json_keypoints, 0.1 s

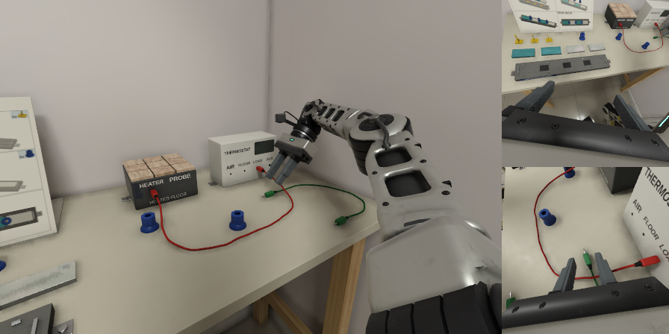R 414 -578 54, 26 59 -77, 92 -40 0, 36. L 275 192 226, 56 -47 -68, -66 -75 -3, 110. Base. Head -52 20. Camera 98 -73 296, 58 -74 -34, -78 -62 0
{"right": {"points": [382.9, -648.2, 146.2, 387.9, -566.5, 54.0, 439.2, -588.7, 54.1]}, "left": {"points": [207.1, 248.3, 307.3, 231.5, 143.1, 223.9, 317.8, 240.3, 227.8]}, "base": [0.0, 0.0, 0.000], "head": [-0.902, 0.346]}

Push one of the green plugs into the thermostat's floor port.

{"right": {"points": [385.6, -641.0, 120.8, 391.0, -558.9, 29.1, 442.0, -581.5, 28.9]}, "base": [0.2, -0.1, 0.001], "head": [-0.901, 0.347]}
